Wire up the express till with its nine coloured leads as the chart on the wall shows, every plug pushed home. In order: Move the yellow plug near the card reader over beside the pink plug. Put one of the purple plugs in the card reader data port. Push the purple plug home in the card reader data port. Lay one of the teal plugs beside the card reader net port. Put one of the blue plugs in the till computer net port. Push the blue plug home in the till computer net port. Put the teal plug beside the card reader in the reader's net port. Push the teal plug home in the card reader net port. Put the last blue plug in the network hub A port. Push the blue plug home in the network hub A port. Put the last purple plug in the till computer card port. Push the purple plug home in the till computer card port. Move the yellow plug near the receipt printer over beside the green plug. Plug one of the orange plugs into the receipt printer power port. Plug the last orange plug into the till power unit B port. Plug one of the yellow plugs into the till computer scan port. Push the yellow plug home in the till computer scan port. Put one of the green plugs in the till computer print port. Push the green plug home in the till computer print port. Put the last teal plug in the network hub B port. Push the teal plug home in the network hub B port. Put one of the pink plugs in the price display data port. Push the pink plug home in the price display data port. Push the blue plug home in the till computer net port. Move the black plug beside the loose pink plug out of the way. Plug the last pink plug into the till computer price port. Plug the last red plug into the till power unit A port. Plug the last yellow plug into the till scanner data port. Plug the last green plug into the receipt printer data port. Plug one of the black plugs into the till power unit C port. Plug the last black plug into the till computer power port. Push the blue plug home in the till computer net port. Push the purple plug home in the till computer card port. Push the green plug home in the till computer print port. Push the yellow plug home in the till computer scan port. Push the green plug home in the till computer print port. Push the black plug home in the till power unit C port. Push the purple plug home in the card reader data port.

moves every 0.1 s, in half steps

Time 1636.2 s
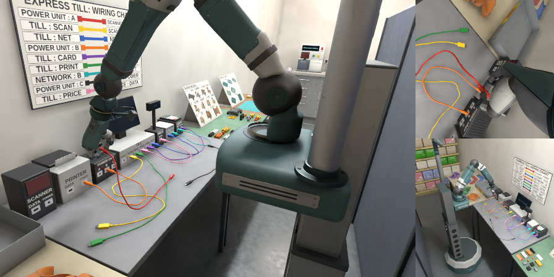C521 R419589441501580560445550433000t517535606i519555608m507546562e487464418

R475534457503480495500
R475534457501480496500
R473534457501482496500
R473536457502480493500
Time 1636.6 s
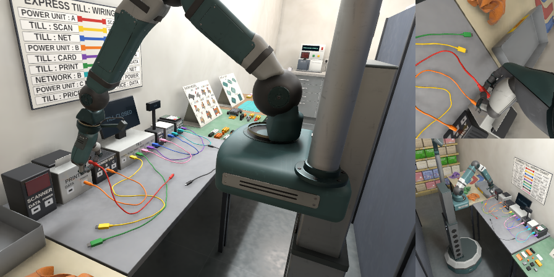C521 R413597433495579561457553427000t517535606i519555608m507546562e480471415

R475534457502480493500
R478530460501482496500
R482526468501486498500t503513494
R489516480501492498500
